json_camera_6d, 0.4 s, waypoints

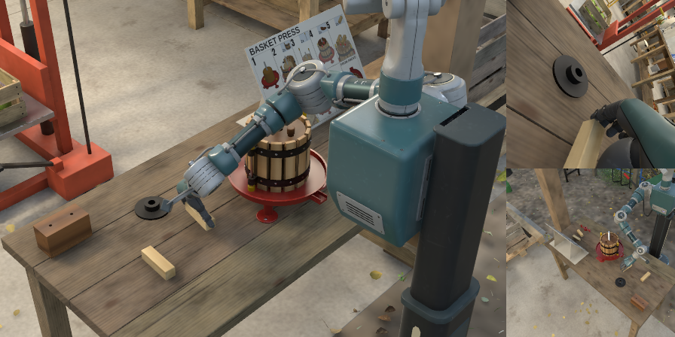R -137 106 1889, 23 67 71, -58 -49 65, 96, tips 15 -10 124, 21 104 125, 4 102 125, -13 95 121, -27 92 108. Base. Camera 1258, 0 -80 -59
{"arm": {"position": [-0.137, 0.106, 1.889], "rotation": [-0.783, 0.559, -0.274, -0.579, -0.492, 0.650], "gripper": 0.096, "thumb": [0.015, -0.010, 0.124], "index": [0.021, 0.104, 0.125], "middle": [0.004, 0.102, 0.125], "ring": [-0.013, 0.095, 0.121], "little": [-0.027, 0.092, 0.108]}, "base": [0.000, 0.000, 0.000]}

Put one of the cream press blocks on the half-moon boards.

{"arm": {"position": [-0.074, -0.028, 1.825], "rotation": [-0.757, 0.574, -0.311, -0.618, -0.478, 0.624], "gripper": 0.082, "thumb": [0.016, 0.023, 0.127], "index": [0.020, 0.085, 0.128], "middle": [0.004, 0.088, 0.125], "ring": [-0.013, 0.095, 0.121], "little": [-0.027, 0.095, 0.106]}, "base": [0.000, 0.000, 0.000]}
